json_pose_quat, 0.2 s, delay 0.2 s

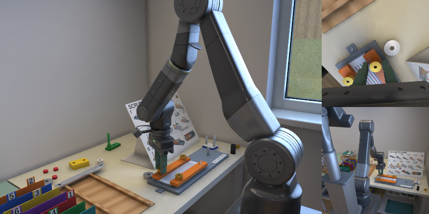R 459 -55 53, 0 0 -100, 89 -46 0, 32. Base. Camera -115 690 508, 59 -77 -24, -80 -61 -1
{"arm": {"position": [0.459, -0.055, 0.053], "rotation": [0.000, 0.854, 0.520, 0.001], "gripper": 0.032}, "base": [0.000, 0.000, 0.000]}

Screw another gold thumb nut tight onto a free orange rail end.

{"arm": {"position": [0.459, -0.056, 0.053], "rotation": [-0.001, 0.545, 0.838, 0.001]}}
